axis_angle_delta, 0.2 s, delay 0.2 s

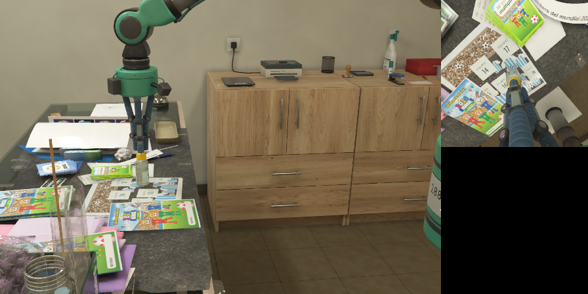R 909 -142 112, 0 0 -100, 0 -100 0, 9. Camera 845 1032 508, -11 -94 -32, -99 12 1

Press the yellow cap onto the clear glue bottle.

position: 0.0 0.0 -0.7; gripper: 4.9
